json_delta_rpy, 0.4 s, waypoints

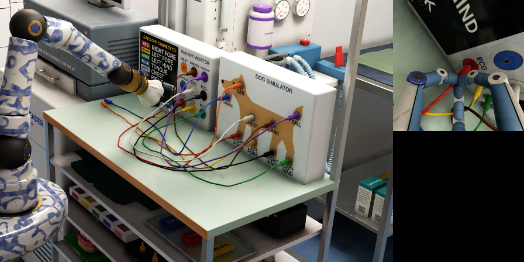R 634 36 51, 81 0 -58, 29 -87 41, 1, tips 0 -9 133, 5 3 130, -9 6 133. Base. Camera -543 -1580 842, 57 72 -40, 80 -60 5

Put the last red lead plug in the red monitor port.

{"arm": {"position": {"x": 2.2, "y": -0.4, "z": 3.1}, "rotation": {"roll": 0.0, "pitch": 0.0, "yaw": 0.1}, "grip": 0.00, "thumb": {"thumb_x": 0.0, "thumb_y": 11.0, "thumb_z": -8.0}, "index": {"index_x": -10.0, "index_y": -6.0, "index_z": -8.0}, "middle": {"middle_x": 15.0, "middle_y": -9.0, "middle_z": -12.0}}, "base": {"forward": 0.0, "left": 0.2, "turn_left": 0.0}}
